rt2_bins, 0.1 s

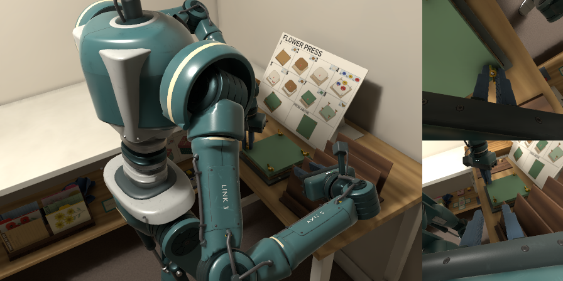R 267 -278 184, 31 87 -38, 94 -33 1, 32. L 349 27 49, 0 1 -100, -49 87 0, 12. Base. Camera -291 -699 793, 45 66 -60, 79 -61 -9

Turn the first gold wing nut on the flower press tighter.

0 128 128 128 128 128 128 182 128 128 128 128 128 128 255 128 128 128
